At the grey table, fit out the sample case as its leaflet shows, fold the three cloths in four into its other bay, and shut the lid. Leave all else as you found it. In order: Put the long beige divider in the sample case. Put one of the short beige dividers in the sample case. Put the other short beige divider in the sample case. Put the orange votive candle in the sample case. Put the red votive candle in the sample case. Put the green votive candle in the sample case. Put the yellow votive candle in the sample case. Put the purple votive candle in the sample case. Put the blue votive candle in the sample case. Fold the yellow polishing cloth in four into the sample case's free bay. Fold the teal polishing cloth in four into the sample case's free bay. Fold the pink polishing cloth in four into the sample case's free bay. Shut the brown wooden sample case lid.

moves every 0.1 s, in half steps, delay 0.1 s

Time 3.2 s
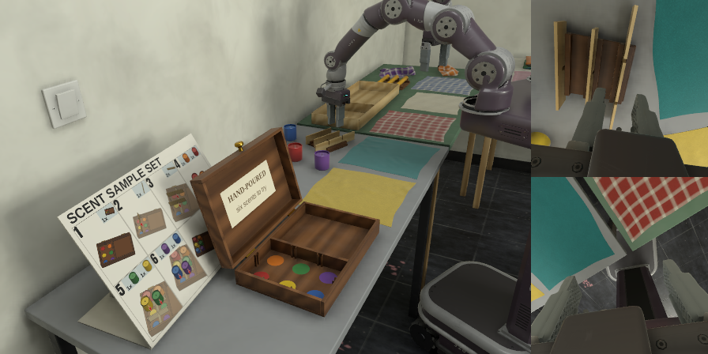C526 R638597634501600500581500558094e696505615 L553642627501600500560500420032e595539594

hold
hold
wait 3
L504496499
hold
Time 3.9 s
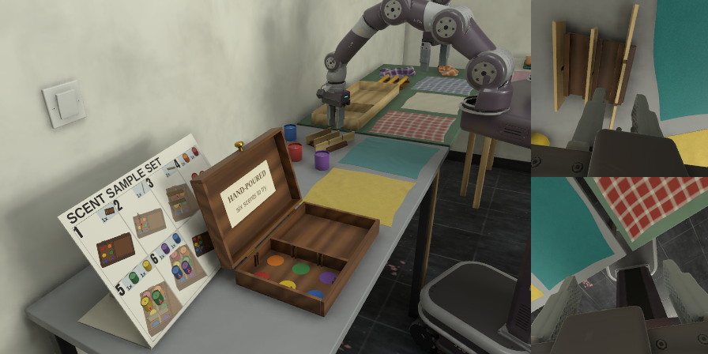C526 R638597634501600500581500558094e696505616 L553642627500600500560500420032e595540594

hold
hold
L502510500
L502526500
L502542500
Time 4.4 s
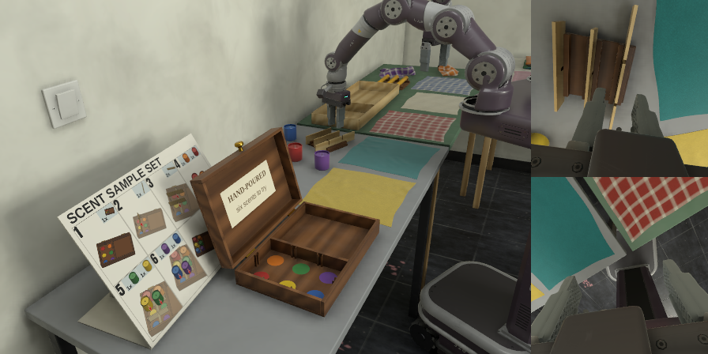C526 R638597634501600500581500558094e696505616 L553644627500600500560500420032e594541594

L502548498
L502546498
L502538500
L502528500
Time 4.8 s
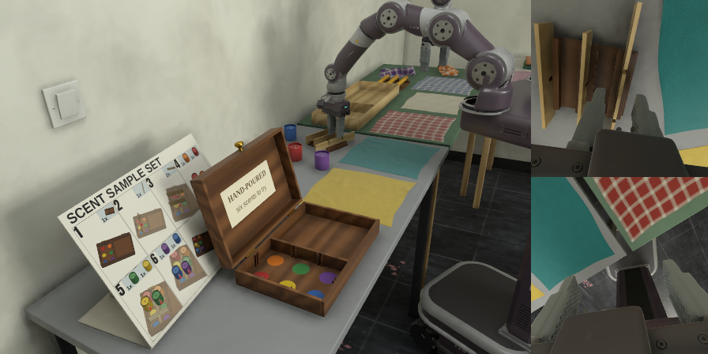C526 R638597634501600500581500558094e696505616 L553653627501600500560500420032e592546596

L502520498
L502510498
hold
hold
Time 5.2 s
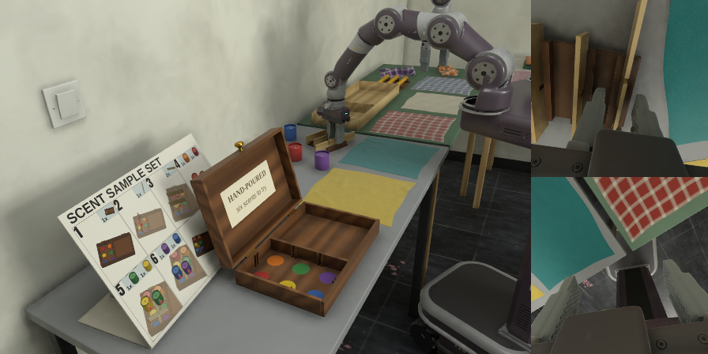C526 R638597634501600500581500558094e696505615 L553658627501600500560500420032e591550597

L502496500500500502468
hold
L502498498500500500500
hold
